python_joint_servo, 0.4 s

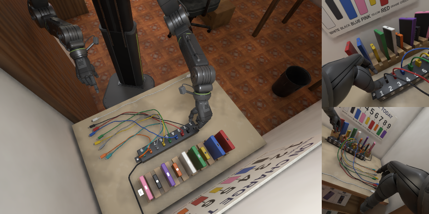R joints 7 10 -51 113 -8 -61 35, 407 82 142, 18 24 -96, 88 39 26, 60, tips 13 -11 103, 13 88 104, 5 36 63, -9 33 56, -18 33 50. L joints 4 31 20 81 34 -54 22, 507 503 100, 23 -27 -94, -78 -63 -1, 11, tips 13 -23 104, 13 -56 105, 6 -37 62, -8 -34 55, -18 -33 50. Torso joints 935. Base. Camera 763 405 759, -42 -6 -90, -16 99 1
right.servo_j([0.124, 0.170, -0.891, 1.973, -0.147, -1.058, 0.612])
right.gripper.move(0.060)
right.move_thumb(0.013, -0.011, 0.103)
right.move_index(0.013, 0.088, 0.104)
right.move_middle(0.005, 0.036, 0.063)
right.move_ring(-0.009, 0.033, 0.056)
right.move_little(-0.018, 0.033, 0.050)
left.servo_j([0.073, 0.537, 0.347, 1.406, 0.590, -0.943, 0.382])
left.gripper.move(0.011)
left.move_thumb(0.013, -0.023, 0.104)
left.move_index(0.013, -0.056, 0.105)
left.move_middle(0.006, -0.037, 0.062)
left.move_ring(-0.008, -0.034, 0.055)
left.move_little(-0.018, -0.033, 0.050)
torso.move(0.935)
base.move(0.000, 0.000, 0.000)

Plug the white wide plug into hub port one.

right.servo_j([0.123, 0.169, -0.892, 1.973, -0.148, -1.059, 0.612])
right.move_thumb(0.013, -0.010, 0.103)
right.move_index(0.013, 0.089, 0.104)
right.move_middle(0.006, 0.037, 0.063)
right.move_ring(-0.009, 0.034, 0.056)
left.servo_j([-0.198, 0.482, 0.353, 1.779, 0.205, -1.078, 0.540])
left.gripper.move(0.012)
left.move_thumb(0.013, -0.022, 0.104)
left.move_index(0.013, -0.057, 0.106)
left.move_middle(0.006, -0.037, 0.063)
left.move_ring(-0.009, -0.034, 0.056)
left.move_little(-0.018, -0.033, 0.051)
